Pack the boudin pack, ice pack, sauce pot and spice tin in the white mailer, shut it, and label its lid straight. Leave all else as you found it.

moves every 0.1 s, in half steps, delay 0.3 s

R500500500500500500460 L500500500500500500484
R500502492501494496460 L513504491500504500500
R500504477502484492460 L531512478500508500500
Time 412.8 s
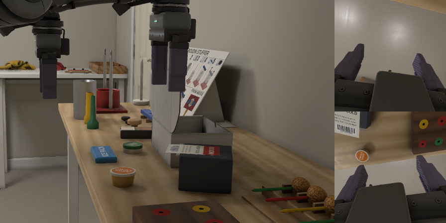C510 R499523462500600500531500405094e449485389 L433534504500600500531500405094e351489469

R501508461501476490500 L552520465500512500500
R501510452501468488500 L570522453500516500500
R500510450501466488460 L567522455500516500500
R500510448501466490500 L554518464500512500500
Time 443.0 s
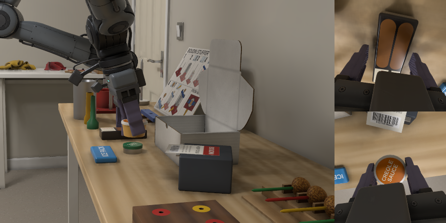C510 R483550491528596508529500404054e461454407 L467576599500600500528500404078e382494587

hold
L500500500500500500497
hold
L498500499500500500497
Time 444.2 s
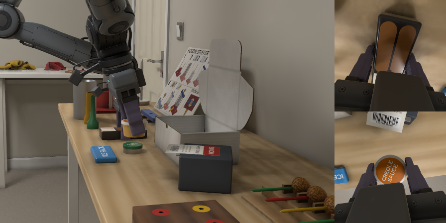C510 R483550491528596508529500404054e461454407 L467578599500600500528500404060e382494587

hold
L500496500
L501472498
L502446499500504500500
L508430494500516500500
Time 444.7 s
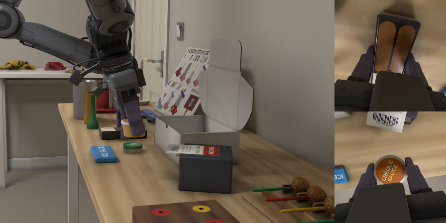C510 R483550491528596508529500404054e461454407 L467578599500600500528500404056e382494587

L515428490500526500500
L519436485500532500500
L520448481500534500500
L523458477500534500500
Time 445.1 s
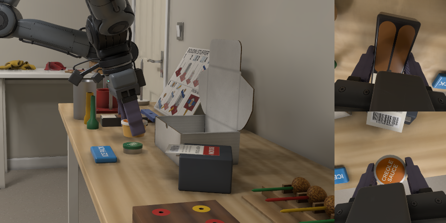C510 R483550491528596508529500404054e461454407 L468564597500600500518500402056e379493591

L528466475500534500500
L533476472500534500500
L535484466500534500500
L538492463500534500500
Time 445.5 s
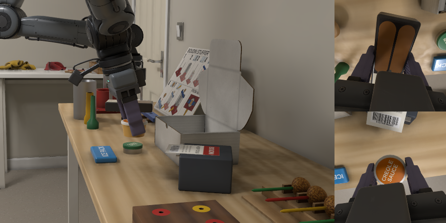C510 R483550491528596508529500404054e461454407 L473554592500600500491500400056e383494595

L540496462500534500500
L543498460498536499500
L543500460498536499500
L541500460500534500500
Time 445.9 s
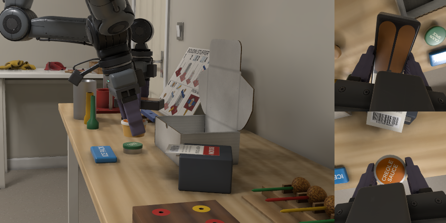C510 R483550491528596508529500404054e461454407 L481552585500600500468500405056e389495595

L542498462500534500500
L542498462500534500500
L543498460500534500500
L541498460500534500500
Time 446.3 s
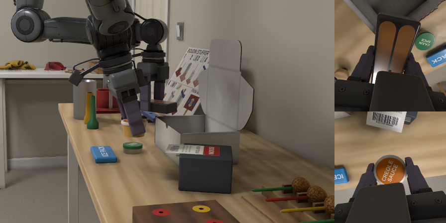C510 R483550491528596508529500404054e461454407 L490552577500600500443500418056e400496593

L541498460498534499500
L542498462498534499500
L542498462501534498500
L543498460501534498500
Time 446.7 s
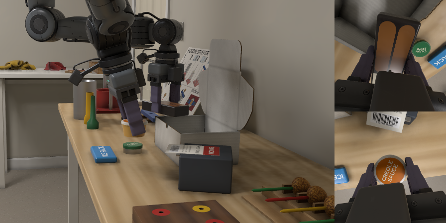C510 R483550491528596508529500404054e461454407 L499552568500600500423500436056e411495590

L540498462500532500500
L535498466500528500500
L526498474500524500500
L515498485
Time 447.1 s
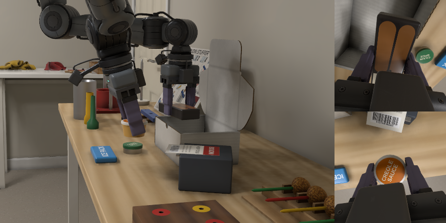C510 R483550491528596508529500404054e461454407 L510552558500600500408500461056e425492586

hold
L500498500498500499500
hold
hold
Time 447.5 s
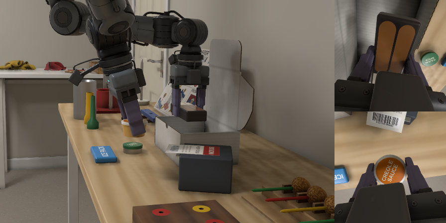C510 R483550491528596508529500404054e461454407 L514552554500600500404500471056e429490585

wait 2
L500526500
L502556499
L500576500
L500580500
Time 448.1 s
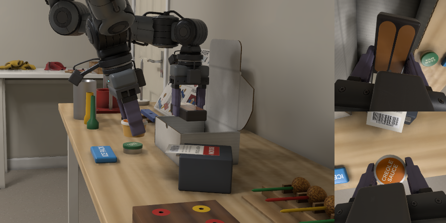C510 R483550491528596508529500404054e461454407 L514552554500600499404500471056e429490585

L500568500
L500548500
L502532501
L500526500500500500511
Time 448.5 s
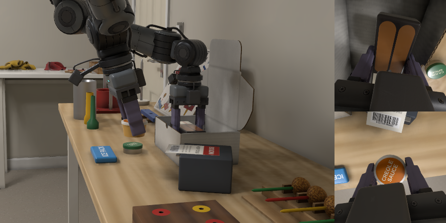C510 R483550491528596508529500404054e461454407 L514568554500600500404500471056e433488586

L501516498
hold
hold
hold
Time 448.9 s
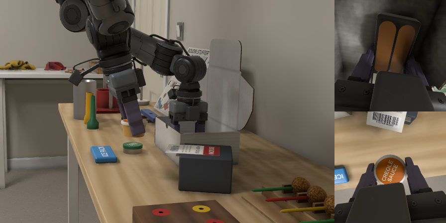C510 R483550491528596508529500404054e461454407 L514577554500600500404500471056e437487586

hold
hold
L499474502
L499444502
L500420500
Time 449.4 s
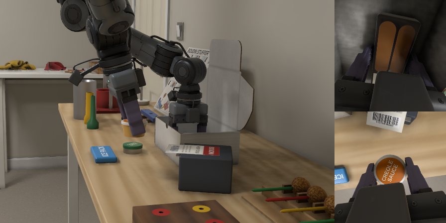C510 R483550491528596508529500404054e461454407 L514577554500600500404500471067e437487585

L497410497
L479414494
L457430492502500501511
L429462486
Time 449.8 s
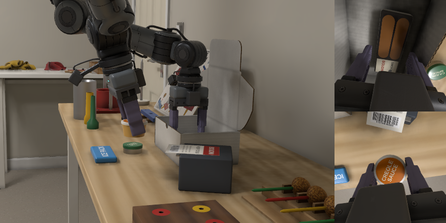C510 R483550491528596508529500404054e461454407 L514563554500600499404500471067e433489586

L410492480
L400510478499502502500
L401516476
L403520476
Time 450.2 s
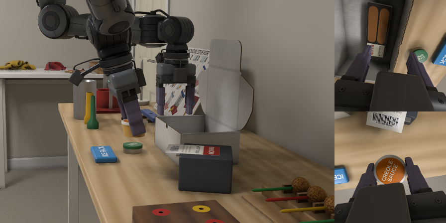C510 R483550491528596508529500404054e461454407 L499551551501600500404501471078e417494586

L404522479
L404522479
L409520478500502500500
L422518482
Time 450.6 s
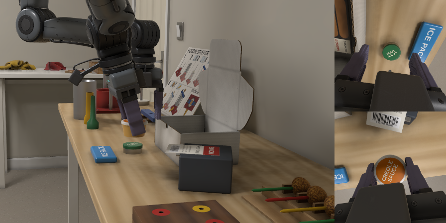C510 R483550491528596508529500404054e461454407 L480555546500600500404500472078e404496590

L441514487
L469508493
hold
hold
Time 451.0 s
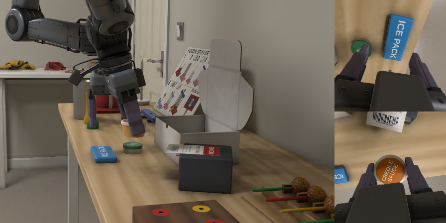C510 R483550491528596508529500404054e461454407 L461559542500600500404501473078e393495599

hold
L500518500
L502540501
L502556501
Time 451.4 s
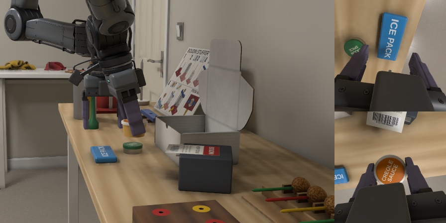C510 R483550491528596508529500404054e461454407 L459560542500600500404500473078e391495600

L500560500
L499550502
L500536500500500500497e504500495
L502528501e502500494
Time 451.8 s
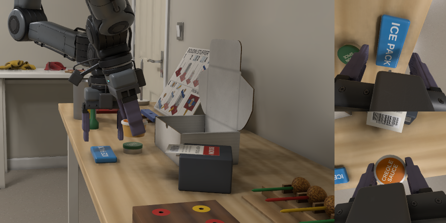C510 R483550491528596508529500404054e461454407 L459569542500600500404500473078e394495601

L498524499
L501512502
L500502500498500499497
hold
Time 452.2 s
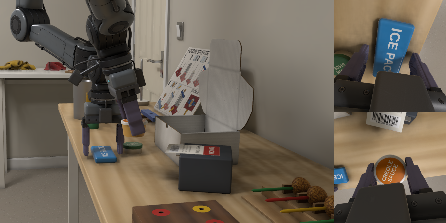C510 R483550490528596508529500404054e461454407 L459577542500600500404500473076e396495601

L498500499500502500497
hold
L500500500500500500497
hold
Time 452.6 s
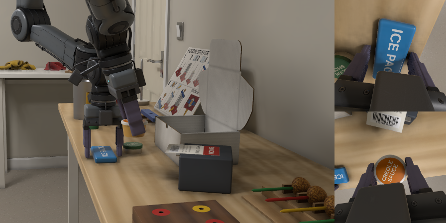C510 R483550491528596508529500404054e461454407 L459578542500600500404500473069e396495601

L500500500500500500497
hold
L500500500500500500497
hold
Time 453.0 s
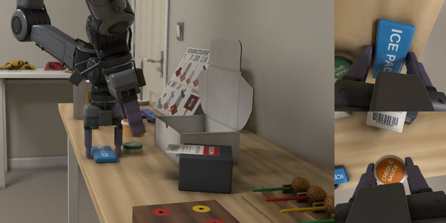C510 R483550491528596508529500404054e461454407 L459578542500600500404500473063e396495601

L500500500500500500497
hold
L500500500500500500497
hold
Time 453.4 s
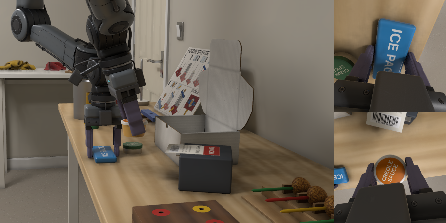C510 R483550491528596508529500404054e461454407 L459578542500600500404500473057e396495601

L500500500500500500497
L502486501
L502462501
L518442503500500500496
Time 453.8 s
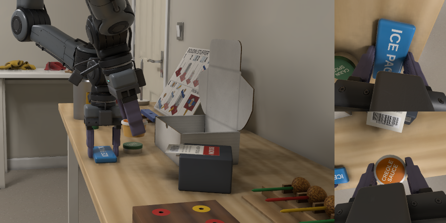C510 R483550491528596508529500404054e461454407 L459578542500600500404500473055e396495601

L545432511500498500508
L566436515
L579444516
L586452519
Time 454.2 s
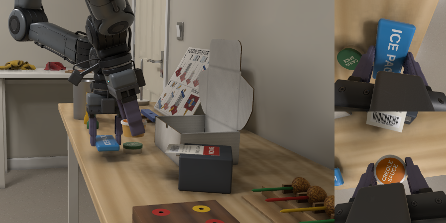C510 R483550491528596508529500404054e461454407 L462569542500600500404500473055e395495601

L590460520
L592468520
L594476521502498501500
L595484523
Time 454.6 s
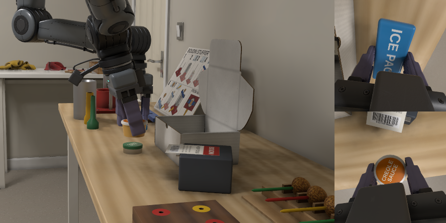C510 R483550491528596508529500404054e461454407 L482556547500600499404500473055e403496590

L595492523
L586498520
L570498516
L545498509
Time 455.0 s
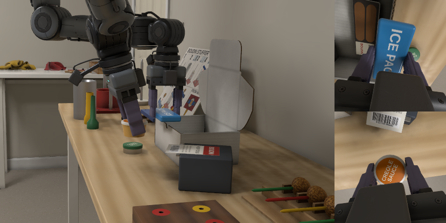C510 R483550491528596508529500404054e461454407 L501553552499600500404499472055e416494586

L518500503
L502500501
hold
hold
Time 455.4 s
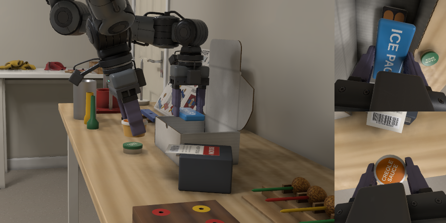C510 R483550491528596508529500404054e461454407 L514552555499600500404500472055e430490585

L500520500
L499542502
L499554502
L499558502
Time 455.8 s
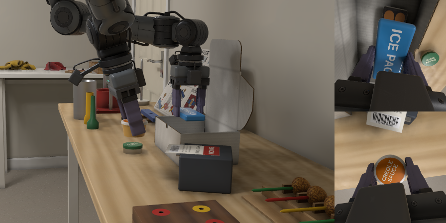C510 R483550491528596508529500404054e461454407 L514553554500600500404500472055e430490585

L499548502
L499530502
L500522500
L501520498500498500511
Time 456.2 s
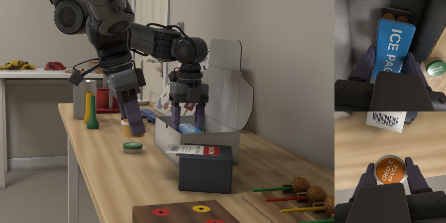C510 R483550491528596508529500404054e461454407 L514566555500600500404500472055e433489587

L501512498
L500504500
hold
hold
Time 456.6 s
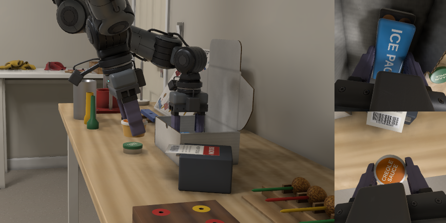C510 R483550491528596508529500404054e461454407 L514570555499600500404500471055e434488587

hold
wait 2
L500472500
R503500503 L500442500
R521500523 L496422501498498499500
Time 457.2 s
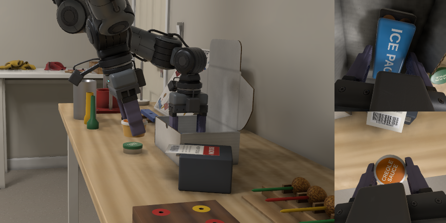C510 R483550491528596508529500404054e461454407 L513571555500600500404500471066e434488587

R539500546 L487416501499494498512
R555500568 L470440504497484495500
R567502579 L453474505494472492500
R570502582 L444494507494468492500
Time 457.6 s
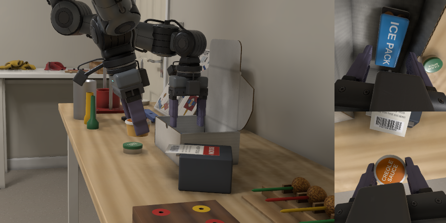C510 R487550496528596508529500404054e462460412 L512554555501600499405501469066e428490586

R570500582 L444500507494466492500
R572500581e536548593 L445504503492466491500
R570500582 L445508505492468491500
R570500582 L446510505491468493500
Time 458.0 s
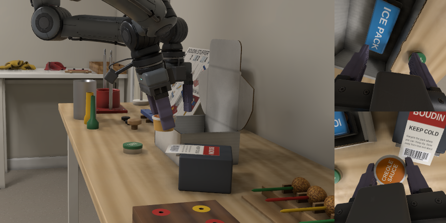C510 R501550512528596508529500404054e464472425 L503551556507600496413504450078e416494588

R569500584 L446512505491468493500
R570500582 L449516504490468493500
R569500580501500498500 L449520504490468493500
R558500567 L449522504490468493500
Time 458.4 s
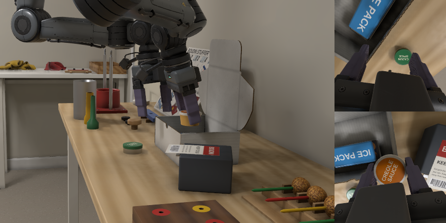C510 R516551530527596508529500404054e472481447 L490553557514599493429505430078e400496593

R546500551e535484554 L450520507490470493500e435488515
R523500527 L457518504490474493500
R509498507 L466514503493480494500
L481508501497488497500
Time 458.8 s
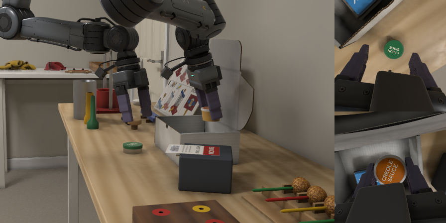C510 R531551548528596508529500404054e483480469 L477557558523597489452502413078e382494599

hold
hold
hold
R499528498 L505518497
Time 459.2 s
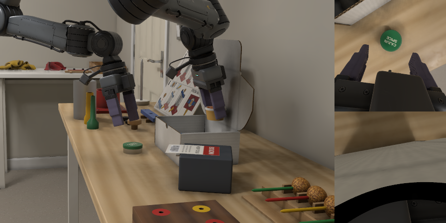C510 R532551549528596508529500404054e484479470 L473559559527596489461500408078e376492600

R499556496 L512538495
R499576496 L514552494
R498582499 L517558492
R498568501 L514548494
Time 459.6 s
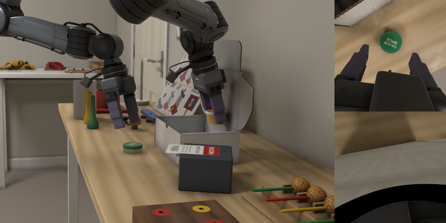C510 R532557548528596508528500404054e484479469 L474564558527596489461500408078e378493599

R500548500 L509534496500500500497
R502534501 L507526498500500500496
R500528500500500500513 L507522498
R499514502 L504512499
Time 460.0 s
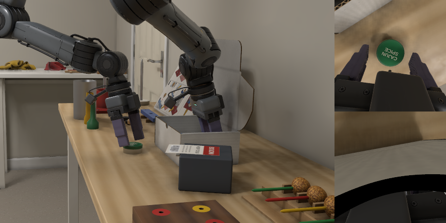C510 R532572548528596508528500404054e484480472 L477574557527596489461500408078e382494596

R500504500 L500504500500500500497
hold
L499500498500500500497
hold
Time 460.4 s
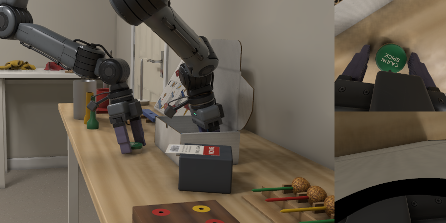C510 R532576548528596508528500404054e483480474 L478577557527596489461500408071e384494595

L500500500500500500497
hold
L500500500500500500497
hold
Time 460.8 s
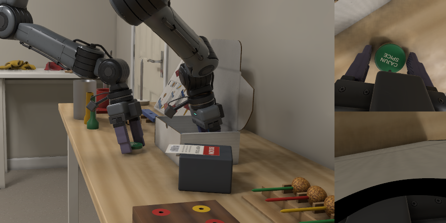C510 R532576548528596508528500404067e483480474 L478577556527596489461500408065e384494595

L500498500500500500497
hold
L500500500500500500497
hold
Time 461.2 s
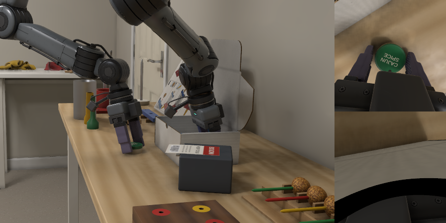C510 R532576548528596508528500404067e483480474 L478577556527596489461500408059e384494595

L500500500500500500497
hold
R500496500 L500500500500500500497
R500470500e508494486
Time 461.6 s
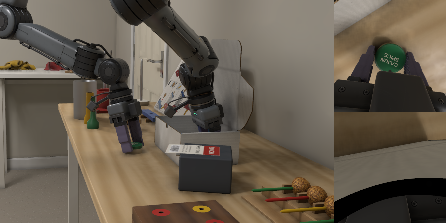C510 R532576548528596508528500404067e483480474 L478577556527596489461500408053e384494595

R500442500
R501416498
R497408497498500501497
R503430488484496498500
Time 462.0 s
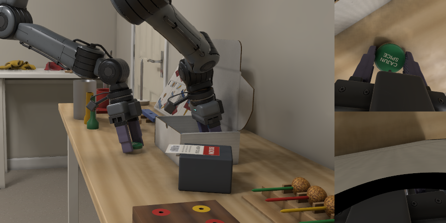C510 R532569548528596508528500404067e484479471 L478577556527596489461500408053e384494595

R504460480471494494500
R502474480465494492497 L499500502
R502478478463494491500 L499496502
R502478478462492493497e496502551 L502474501
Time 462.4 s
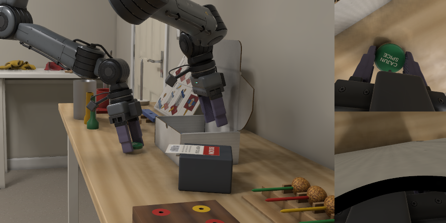C510 R532554546530595501530492405064e484480470 L478577556527596489461500408053e384494595

R501476475464492494500 L504448501500498500500
R503472468466490496500 L517426505499488502500
R502472457468484501500e465522515 L531416509499480502500
R503470445474478505500e456528487 L549422512500472500500
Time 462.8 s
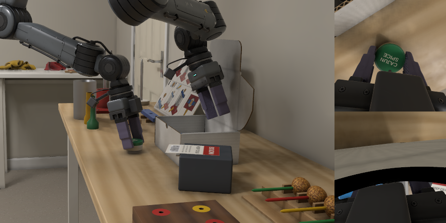C510 R533549541536591478534465413058e483480479 L478573556527596489461500408053e383494595

R502468436479476508500e452530472 L558436515501468502500
R503466432487474515500e446530462 L572456518501466502500
R505464433494472519500e443528461 L583476522500466500500
R507466438503472520500e444522469 L589492523500468500500
